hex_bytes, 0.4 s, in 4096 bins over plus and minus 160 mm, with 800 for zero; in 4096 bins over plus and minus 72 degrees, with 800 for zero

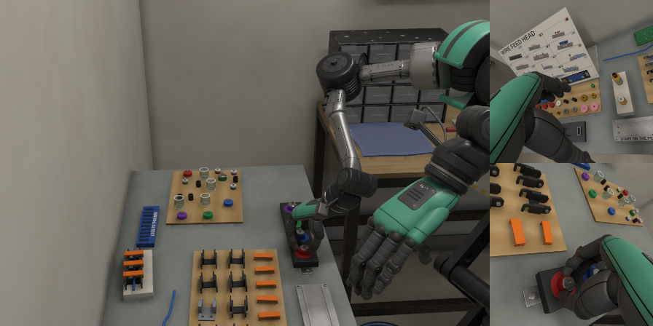R 130 795 1106, -1 100 -1, -78 0 62, 17, tips 14 30 124, 23 63 125, 6 62 125, -10 41 59, -21 39 54. L 195 506 655, 0 100 0, 90 0 44, 96, tips 15 12 123, 21 -106 124, 4 -106 125, -13 -107 122, -28 -104 102. Base. Camera 827, 0 47 89, 100 0 0

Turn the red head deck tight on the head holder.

7F87F4800805800D36F9D80C7FE7FC80080080080080080080180D7E87FD8087F1800800800800800800000800800800800800800800800800800800800800800800800800800
